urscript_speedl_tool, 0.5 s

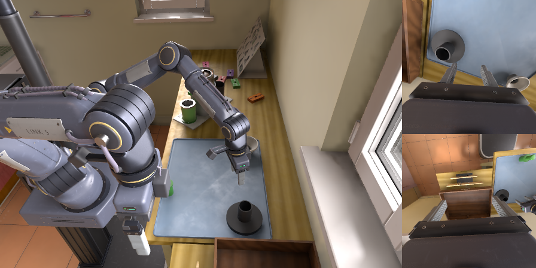R -111 431 281, 0 100 0, 7 0 100, 110. L 97 751 650, 8 100 1, -25 1 97, 57. Base. Camera 909, -3 65 76, 100 5 0

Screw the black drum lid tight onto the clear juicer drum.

speedl(in_tool([0.000, -0.001, 0.000, 0.00, 0.00, 0.00]), a=5) # right
rq_move(0) # right
speedl(in_tool([0.013, -0.143, 0.071, -0.01, -0.01, 0.18]), a=5) # left
rq_move(124) # left
set_base([0.000, 0.000, 0.000])
